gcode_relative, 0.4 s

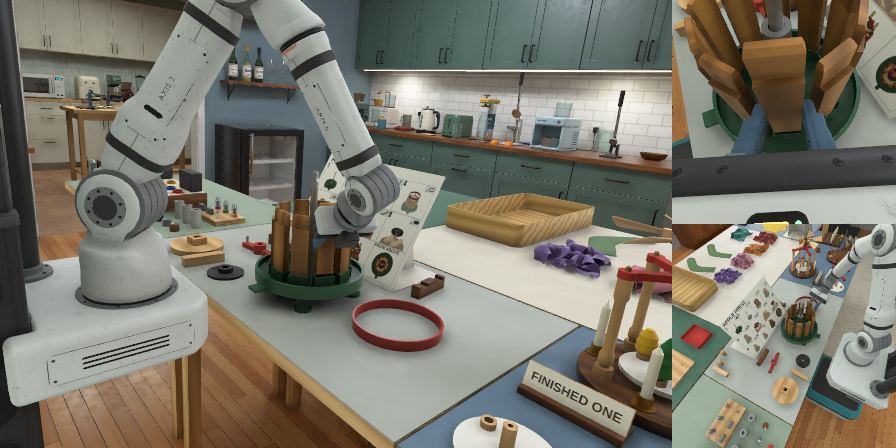R 413 -114 148, 23 74 -63, 95 -30 0, 35. Base. Camera -151 -797 428, 63 73 -26, 77 -63 7

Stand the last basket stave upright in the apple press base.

G91 G1 X0.2 Y-0.5 Z-9.9 A0.0 B0.0 C0.0 S24.7
